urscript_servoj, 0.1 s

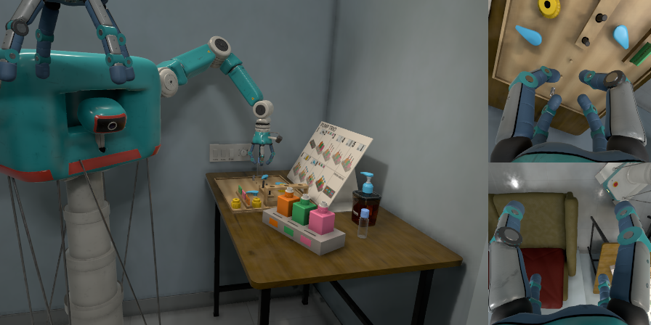R joints 110 63 -83 71 -68 106 123, 513 -319 1216, 0 0 -100, 0 100 0, 126, tips 0 -73 123, 72 0 123, 0 72 123, -72 0 123. L joints 8 116 -56 103 -66 40 -68, 233 635 868, 0 0 -100, 54 -84 0, 36, tips 0 25 123, 25 0 124, 0 -25 123, -24 0 123. Torso joints 458. Base. Camera 895 -562 1222, -51 82 -26, 84 53 3
servoj([1.9281, 1.1063, -1.4405, 1.2380, -1.1849, 1.8475, 2.1446]) # right
rq_move(0) # right
set_thumb([0.000, -0.073, 0.123]) # right
set_index([0.072, 0.000, 0.123]) # right
set_middle([0.000, 0.072, 0.123]) # right
set_ring([-0.072, 0.000, 0.123]) # right
servoj([0.1420, 2.0199, -0.9747, 1.8044, -1.1562, 0.7065, -1.1787]) # left
rq_move(182) # left
set_thumb([0.000, 0.025, 0.123]) # left
set_index([0.025, 0.000, 0.124]) # left
set_middle([0.000, -0.025, 0.123]) # left
set_ring([-0.024, 0.000, 0.123]) # left
set_torso([0.458])
set_base([0.000, 0.000, 0.0000])

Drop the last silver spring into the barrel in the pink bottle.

servoj([0.1071, 2.0398, -1.0899, 1.7277, -0.9743, 0.6191, -1.3732]) # left
set_base([0.000, 0.000, 0.0002])
